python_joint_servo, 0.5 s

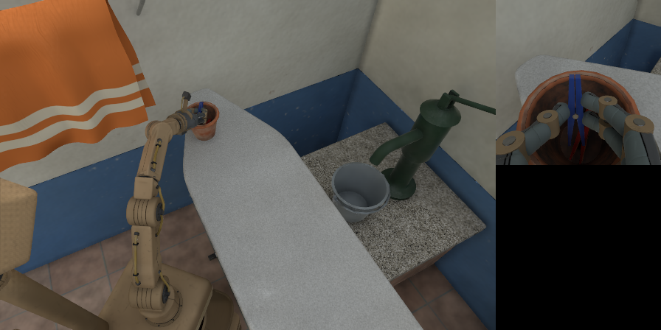R joints -15 32 51 -38 47 107, 597 78 990, 87 -6 -49, -7 -100 0, 8, tips 0 -14 122, 10 8 123, -10 9 123. Torso joints 225. Camera -82 -350 1791, 54 21 -82, 33 -94 -3
arm.servo_j([-0.259, 0.550, 0.892, -0.659, 0.828, 1.862])
arm.gripper.move(0.008)
arm.move_thumb(0.000, -0.014, 0.122)
arm.move_index(0.010, 0.008, 0.123)
arm.move_middle(-0.010, 0.009, 0.123)
torso.move(0.225)

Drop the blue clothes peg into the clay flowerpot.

arm.servo_j([-0.257, 0.549, 0.903, -0.657, 0.815, 1.868])
arm.gripper.move(0.011)
arm.move_thumb(0.000, -0.015, 0.122)
arm.move_index(0.010, 0.010, 0.123)
arm.move_middle(-0.010, 0.010, 0.123)
